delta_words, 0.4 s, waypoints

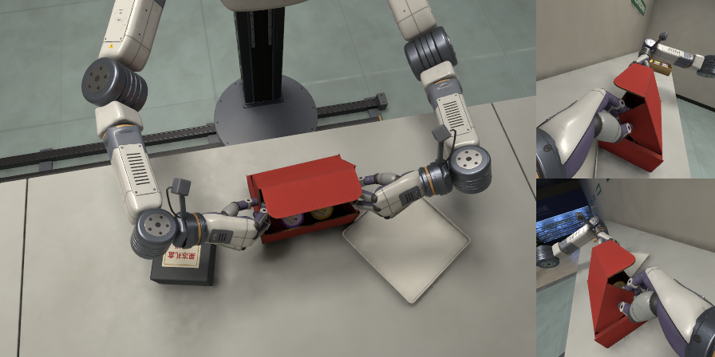R -24 756 243, 42 61 67, 86 -4 -50, 1, tips 14 39 123, 22 54 125, 2 56 128, -12 49 120, -27 50 110. L 171 760 286, -67 62 41, 61 13 78, 0, tips 13 -40 124, 24 -52 124, 2 -56 128, -10 -43 56, -22 -42 51. Base. Camera 883, 0 93 37, 100 1 0

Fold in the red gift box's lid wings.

R right 4 down 6 tipnear 1 cw 1 open 11t500494500i501506499m499507499r500507500l500506500 L left 2 down 4 near 2 tipnear 1 ccw 1t505485495i498505499m503512493r500501500l501500501 B500500500
